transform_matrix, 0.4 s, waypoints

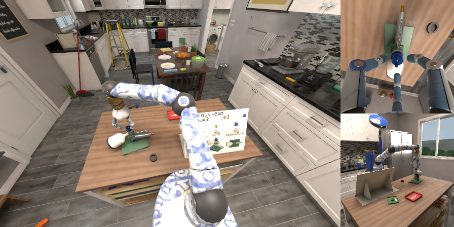R 491 318 214, 1 -1 -100, -98 19 -1, 52, tips 0 -34 146, 29 17 147, -30 17 146. Base. Head -10 45. Camera 20 137 745, 70 -12 -71, -17 -98 0
matrix: -0.191 -0.982 0.008 0.491 -0.982 0.191 -0.008 0.318 0.006 -0.009 -1.000 0.214; gripper: 0.052; thumb: 0.000 -0.034 0.146; index: 0.029 0.017 0.147; middle: -0.030 0.017 0.146
base: 0.000 0.000 0.000
head: -0.174 0.787

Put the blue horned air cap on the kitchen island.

matrix: -0.190 -0.982 0.008 0.491 -0.982 0.190 -0.001 0.317 0.000 -0.008 -1.000 0.191; gripper: 0.037; thumb: 0.000 -0.026 0.145; index: 0.019 0.011 0.144; middle: -0.021 0.012 0.144
